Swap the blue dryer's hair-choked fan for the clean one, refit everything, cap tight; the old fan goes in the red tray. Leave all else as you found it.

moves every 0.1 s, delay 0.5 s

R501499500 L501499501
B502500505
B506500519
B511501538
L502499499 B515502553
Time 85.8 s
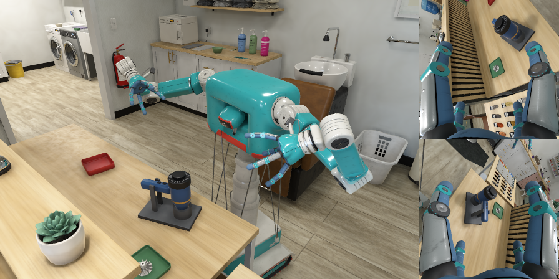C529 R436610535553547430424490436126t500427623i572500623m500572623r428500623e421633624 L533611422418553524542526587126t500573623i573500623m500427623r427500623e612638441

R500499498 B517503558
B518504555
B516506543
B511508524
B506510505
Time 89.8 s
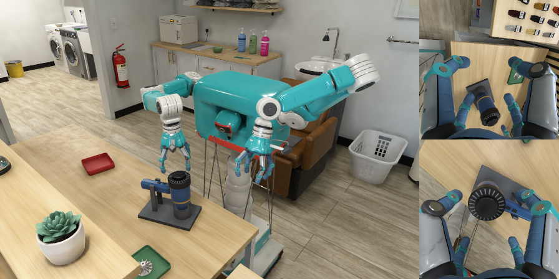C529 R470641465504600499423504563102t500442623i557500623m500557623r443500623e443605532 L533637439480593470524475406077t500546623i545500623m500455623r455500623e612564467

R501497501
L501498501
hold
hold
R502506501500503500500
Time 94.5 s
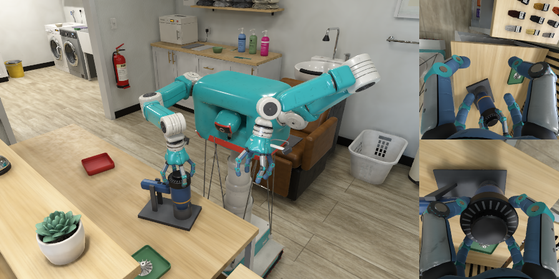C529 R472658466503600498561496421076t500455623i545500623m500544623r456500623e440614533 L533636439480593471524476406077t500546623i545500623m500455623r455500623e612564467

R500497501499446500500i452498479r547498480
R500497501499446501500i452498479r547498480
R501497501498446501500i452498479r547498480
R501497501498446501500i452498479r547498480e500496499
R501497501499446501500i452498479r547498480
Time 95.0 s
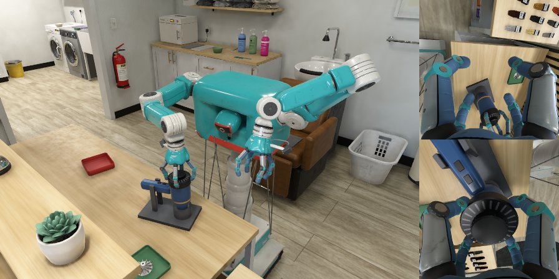C529 R472658466503600499599497512076t500455623i545500623m500544623r456500623e440614532 L533636439480593471524476406077t500546623i545500623m500455623r455500623e612564467

R501497500499446501500i452498479r547498480
R501497500498446501500i452498479m501453480r547498480
R501497501499458501500i452498479m501453480r547498480
R500497501500480500500i452497479m501453480r547497480
R500498501500495500500i452497479m501453480r547497480
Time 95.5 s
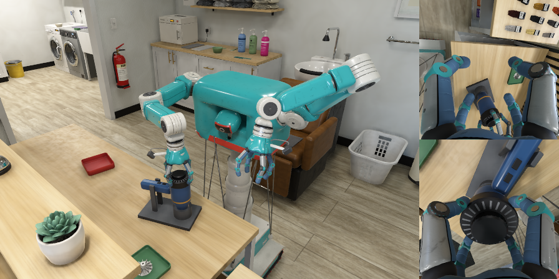C529 R472658466503600498550500587076t500455623i545500623m500544623r456500623e440613533 L533637439480593471524476406077t500546623i545500623m500455623r455500623e612564467

Ri452497479m501453480r547497480
Ri452497479m501453480r547497480
Rt500516497i473498494m500474494r526498494
Rt500501500i500500501m500500501r500500501
Rt500499500i501500500m500501500r499500500
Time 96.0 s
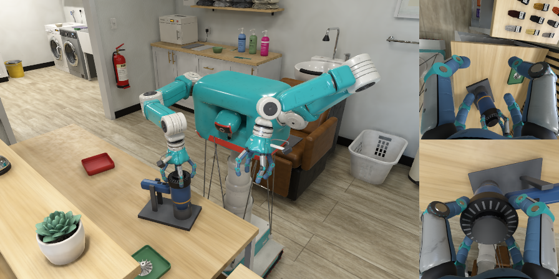C529 R472658466503600499473502596076t500455623i545500623m500544623r456500623e440613532 L533636439480593471524476406077t500546623i545500623m500455623r455500623e612564467

Rt500497500i502500500m500502500r498500500
R501498500t500497500i503500500m500503500r497500500
Rt500493500i507500500m500507500r492500500
Rr493500500
Rt500496500i504500500
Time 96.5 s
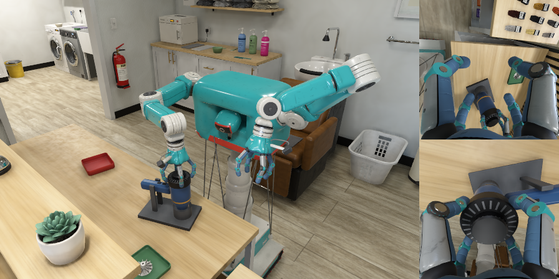C529 R472658466503600499473502596079t500454623i547500624m500546623r454500623e440613532 L533636439480593471524476406077t500546623i545500623m500455623r455500623e612564467

Rr498500500
hold
R501499501500509500500
R500499501500526500500
R500499501501540500500e500499500
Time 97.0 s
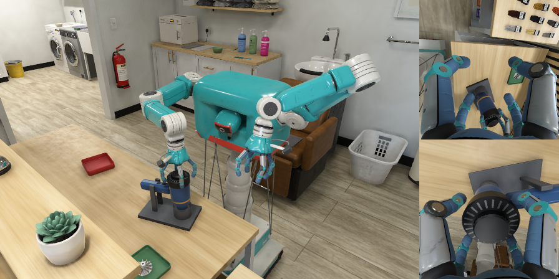C529 R472657466503600499474502596091t500447623i553500624m500552623r448500623e440613532 L533636439480593471524476406077t500546623i545500623m500455623r455500623e612564467

R500498501501548499500
R501498500501552499500
R501499500502553500500e501500501
R501499501502553500500
R501499501501552500500
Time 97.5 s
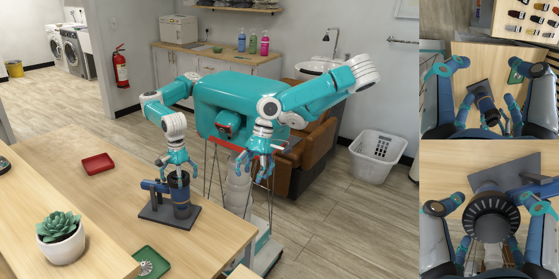C529 R472658466503600498500502600094t500446623i554500624m500554623r446500623e440613532 L533636439480593471524476406077t500546623i545500623m500455623r455500623e612564467

R500499501501552499500
R500498500501553499500e499498501
R500498500501553500500
R501498501502553500500
R501499501502553499500
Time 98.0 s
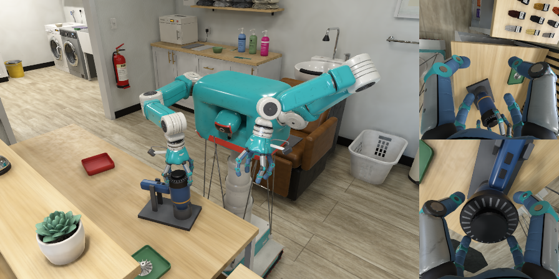C529 R472658466503600499583498556094t500446623i554500624m500554623r446500623e440613532 L533637439480593471524476406077t500546623i545500623m500455623r455500623e612564467

R500499500501553499500
R500499501501553500500e498499502
R501499501501553500500
R501498500501552499500
R501499501501552499500
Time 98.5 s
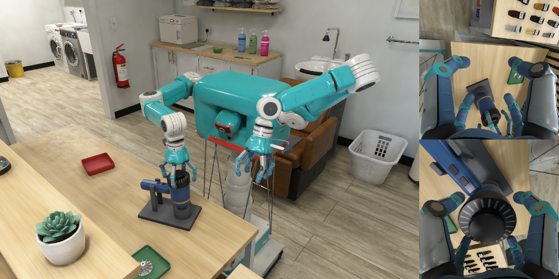C529 R472657466503600499595497469094t500446623i554500624m500554623r446500623e440613532 L533636439480593471524476406077t500546623i545500623m500455623r455500623e612564467

R500499501502553499500
R500498501502553499500e500499500
R501499501501553500500
R500499501501553500500
R500499500501553499500
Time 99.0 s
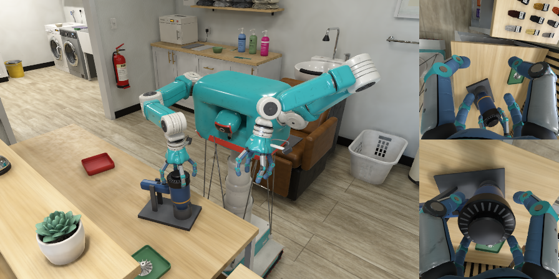C529 R472658466504600498515498401094t500446623i554500624m500554623r446500623e440614532 L533636439480593471524476406077t500546623i545500623m500455623r455500623e612564467

R501498500501553499500
R501498501501548500500e500500500
R501499501501539500500
R500498500501527500500
R500499500500512500500
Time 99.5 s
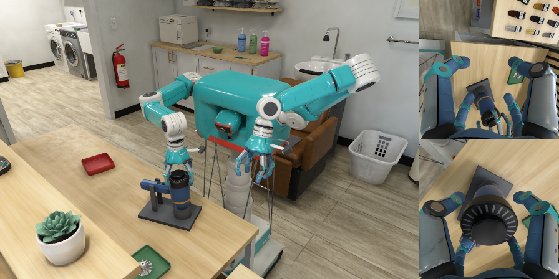C529 R472658466503600498424501435094t500446623i554500624m500554623r446500623e440615532 L533636439480593471524476406077t500546623i545500623m500455623r455500623e612564467

hold
R500498501500500500500
hold
hold
R501499501t500510500i493500500m500492500r508500500
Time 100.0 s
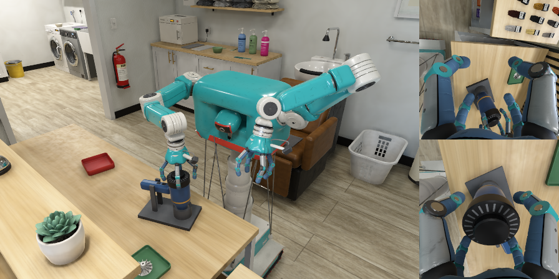C529 R472658466503600498400503500094t500446623i554500624m500554623r446500623e441615532 L533636439480593471524476406077t500546623i545500623m500455623r455500623e612564467

Rt500513500i489500500m500489500r511500500
Ri489500500m500489500r511500500
Rt500502500i489500500m500503500r511500500
Rt500507499i483500497m500481497r518500497
Rt500521495i465500490m500461489r536500489
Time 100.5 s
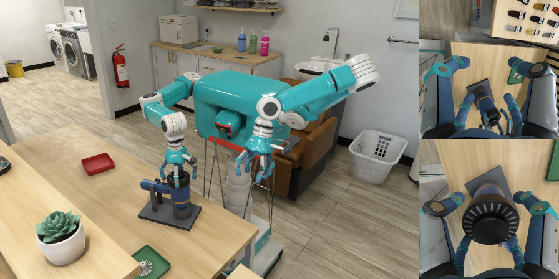C529 R472658466503600498400503501094t500446623i554500624m500554623r446500623e441615532 L533636439480593471524476406077t500546623i545500623m500455623r455500623e612564467

Rt500532490i452500479m500449478r549500479
Rt500532490m500451479r548500479
R501498501500492500500
R501498501499478500500
R501498500499464500500
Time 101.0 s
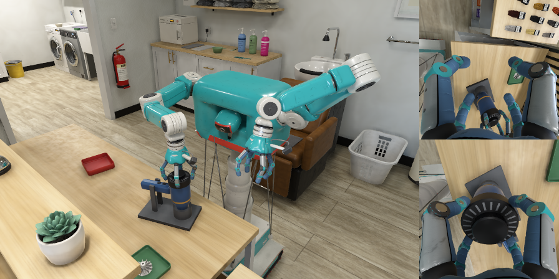C529 R472658466503600498400503501077t500455623i545500623m500546623r455500623e440615532 L533636439480593471524476406077t500546623i545500623m500455623r455500623e612564467

R501498500499453500500e500495500
R501498500498447501500
R500498501498444501500
R500498501499444500500
R500498500499444500500
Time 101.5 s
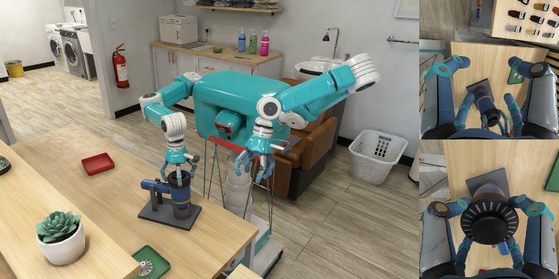C529 R472658466503600498403503478076t500456623i545500623m500546623r455500623e440615532 L533636439480593471524476406077t500546623i545500623m500455623r455500623e612564467

R501498501499444501500
R501497501498444501500e499496501
R501497501498443500500
R501497501499444501500
R501497500499444501500
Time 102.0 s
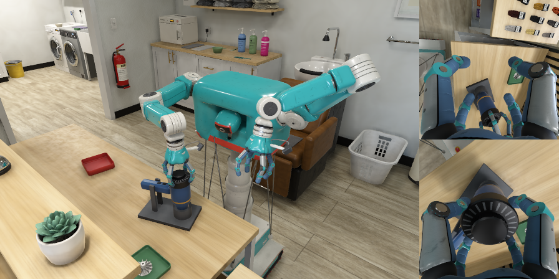C529 R472658466504600498478499402076t500456623i545500623m500546623r455500623e440614532 L533636439480593471524476406077t500546623i545500623m500455623r455500623e612565467

R501497500499444501500
R501497501499444501500
R501497501499444501500e500495501
R500497501499444501500
R500497501498444501500
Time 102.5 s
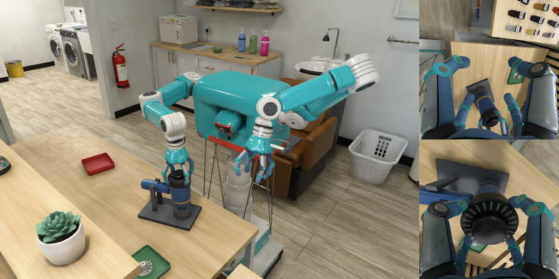C529 R472657466503600498575496434076t500456623i545500623m500546623r455500623e440613532 L533637439480593471524476406077t500546623i545500623m500455623r455500623e612564467

R500497501498444500500
R500497501499444501500
R501497501499444501500
R501498501498444501500 L501499501
R500499501498444501500e499497500
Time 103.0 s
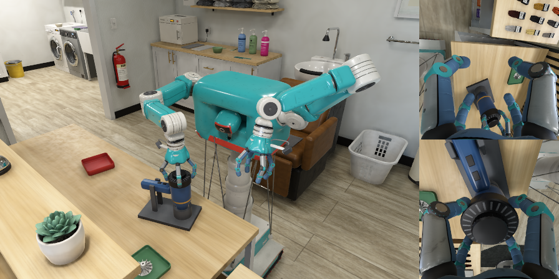C529 R472657466503600498594497533076t500456623i545500623m500546623r455500623e440613532 L533636439480593471524476406077t500546623i545500623m500455623r455500623e612565467

R500499500499444501500
R501496500499456500500
R501492501499479500500
R500486501
R500478501
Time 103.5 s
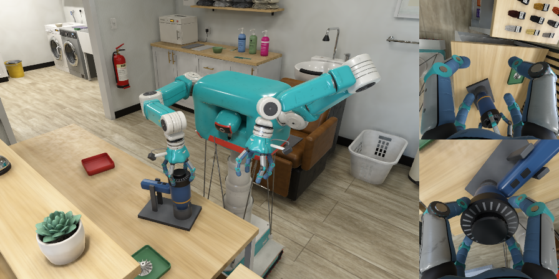C529 R472657466503600498516501599076t500456623i545500623m500546623r455500623e440612532 L533636439480593471524476406077t500546623i545500623m500455623r455500623e612565467

R500479501
R500489501
hold
hold
R497489505498502501500
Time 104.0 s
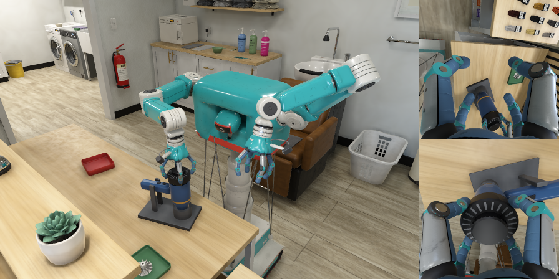C529 R472651466503600498477502597075t500456623i544500623m500545623r455500623e441609532 L533636439480593471524476406077t500546623i545500623m500455623r455500623e612565467

R493481512495504502500
R488486521489508502500
R483495529485511502500e454502534
R478501536484513502500
R476506541484515501500
